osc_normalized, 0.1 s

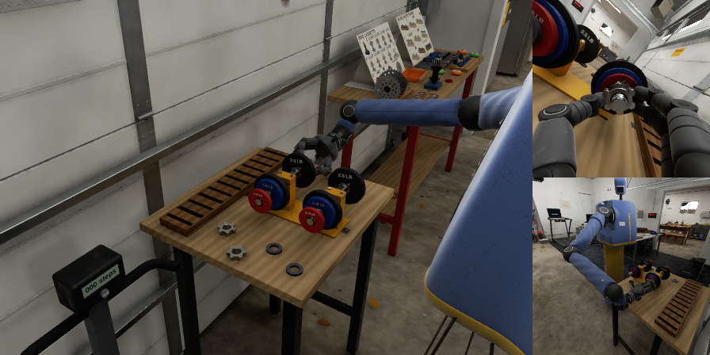R 773 -245 105, -18 98 -1, 81 15 57, 41, tips 0 -34 175, 15 29 177, -15 29 177. Base. Camera -73 807 831, 61 -62 -50, -71 -70 1

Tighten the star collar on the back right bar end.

[0.009, -0.008, -0.003, 0.000, 0.000, 0.000, 0.65, 0.000, -0.054, 0.021, 0.000, 0.053, 0.017, 0.000, 0.043, 0.012, 0.000, 0.000, 0.000]
